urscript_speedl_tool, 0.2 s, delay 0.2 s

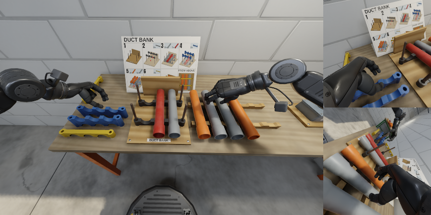R 242 350 339, -7 94 34, -100 -8 2, 49, tips 15 15 125, 24 79 125, 6 79 125, -10 40 66, -22 39 59. L -264 345 332, 44 90 -2, -4 0 -100, 29, tips 15 -25 124, 23 -69 126, 6 -69 125, -10 -40 66, -21 -39 60. Base. Head 1 39. Camera 449, 0 76 66, 100 0 0

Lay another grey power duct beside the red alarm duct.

speedl(in_tool([0.034, -0.008, 0.087, 0.00, 0.00, 0.00]), a=5) # right
rq_move(125) # right
set_thumb([0.000, 0.000, 0.000]) # right
set_index([0.000, 0.000, 0.000]) # right
set_middle([0.000, 0.000, 0.000]) # right
set_ring([0.000, 0.000, 0.000]) # right
set_little([0.000, 0.000, 0.000]) # right
speedl(in_tool([0.000, 0.000, 0.000, 0.00, 0.00, 0.00]), a=5) # left
rq_move(177) # left
set_thumb([0.000, 0.000, 0.000]) # left
set_index([0.000, 0.000, 0.000]) # left
set_middle([0.000, 0.000, 0.000]) # left
set_ring([0.000, 0.000, 0.000]) # left
set_little([0.000, 0.000, 0.000]) # left
set_base([0.000, 0.000, 0.00])
set_head([0.00, 0.00])
